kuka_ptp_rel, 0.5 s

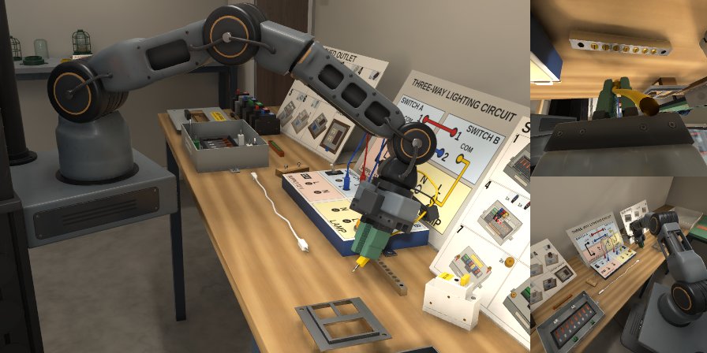R joints 51 63 62 -21 73 -42, 349 -458 56, -45 0 -89, 1 -100 0, 11. Torso joints 564. Base. Camera -266 -1045 492, 54 77 -35, 82 -57 1

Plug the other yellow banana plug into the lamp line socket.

PTP_REL {A1 1.11, A2 -12.77, A3 17.91, A4 16.04, A5 -16.09, A6 18.12}
GRIP(0.0)
